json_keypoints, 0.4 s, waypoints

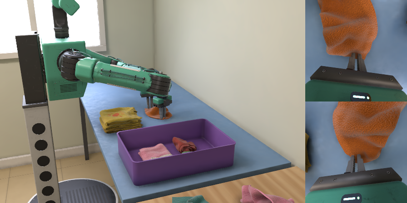R 565 -110 16, 1 0 -100, 92 40 1, 8. L 542 52 23, 2 1 -100, -99 14 -2, 8. Base. Camera -57 -1732 740, 31 89 -34, 94 -33 -2
{"right": {"points": [563.9, -110.1, 135.7, 551.6, -115.8, 15.6, 577.5, -104.6, 15.7]}, "left": {"points": [539.9, 51.4, 143.3, 528.2, 54.4, 23.1, 555.9, 50.6, 23.6]}, "base": [0.0, 0.0, 0.000]}

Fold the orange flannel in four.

{"right": {"points": [563.8, -110.2, 131.9, 552.1, -115.6, 11.9, 576.7, -104.9, 12.0]}, "left": {"points": [527.5, 55.2, 149.3, 508.1, 58.8, 27.6, 564.2, 51.1, 31.7]}}
